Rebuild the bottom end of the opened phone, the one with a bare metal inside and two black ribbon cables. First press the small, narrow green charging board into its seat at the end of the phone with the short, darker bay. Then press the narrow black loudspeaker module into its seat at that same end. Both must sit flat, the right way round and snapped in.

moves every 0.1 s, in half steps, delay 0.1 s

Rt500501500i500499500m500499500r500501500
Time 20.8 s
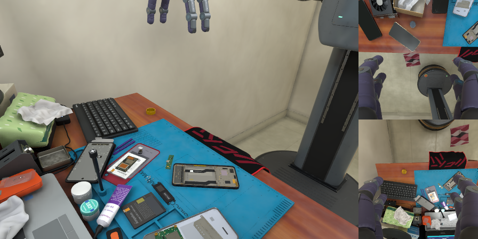C529 R497519419500600500565500424151t522413676i522587676m478587676r478413676e535469519 L588534314500600500436500576151t522588676i522412676m478412676r478588676e692483339

R500502497500504500500t500509500i500491500m500491500r500509500
R500504492500508500500t500512500i500488500m500488500r500512500
R501512480501518499500t500511500i500489500m500489500r500511500
R500520467502530496500t500507499i500490499m500490499r500510499
R498530453503542494500t500505500i500489500m500489500r500511500
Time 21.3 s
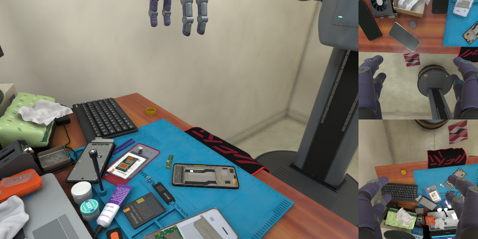C529 R497521416501600501556500417129t522426676i522574676m478574676r478426676e535469517 L588534314500600500436500576151t522588676i522412676m478412676r478588676e692483339

R499538442503554494500t500505500i500489500m500489500r500511500
R499548431502566493500t500507500i500488500m500488500r500512500e507508427
R498556423502574490500t500508500i500489500m500489500r500511500e511514420
R498560421499580490500t500508500i500489500m500489500r500511500e511520420
R498564421498582491500t500508500i500488500m500488500r500512500e513526431
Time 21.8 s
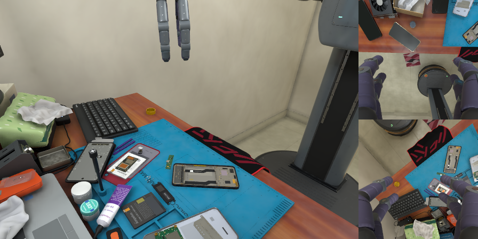C529 R497534398510600501500501400102t522436676i522557676m478557676r478443676e536472498 L588534314500600500436500576151t522588676i522412676m478412676r478588676e692483339

R500566425496582493500t500509500i500488500m500488500r500512500e512530438
R499570428495582491500t500509500i500488500m500488500r500512500e513534448
R499574431492582491500t500509500i500488500m500488500r500512500e510532461
R498576432492582494500t500510500i500488500m500488500r500512500
R499578436490582495500t500512500i500488500m500488500r500512500
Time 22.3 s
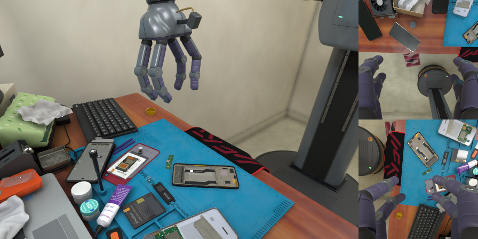C529 R497551379515598489435501424073t522448676i522541676m478541676r478459676e540480480 L588535314500600500436500576151t522588676i522412676m478412676r478588676e692483339

R500584443487582498500t500512500i500488500m500488500r500512500
R501582453487578498500t500512500i500487500m500487500r500513500
R502576466489570499500t500512500i500487500m500487500r500513500e495518507
R501566477490556501500t500512500i500493500m500493500r500507500e496508504
R502556487491544502500t500512500i500494500m500494500r500506500
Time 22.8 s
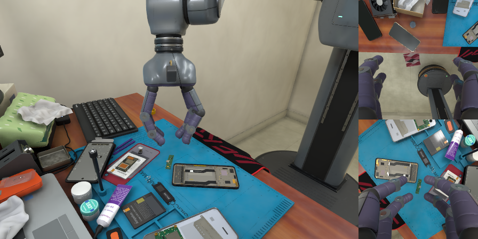C529 R496573364504596474401501488036t522467676i522522676m478522676r478478676e541488477 L588534314500600500436500576151t522588676i522412676m478412676r478588676e692483339

R502540496494532503500t500512500i500496500m500496500r500504500
R500524500496520501500t500503499i500492498m500492498r500508498
R500512500497510500500t500512495i500479491m500480491r500521491
Rt500503499i500496498m500496498r500504498
Rt500510497i500491496m500491496r500509496
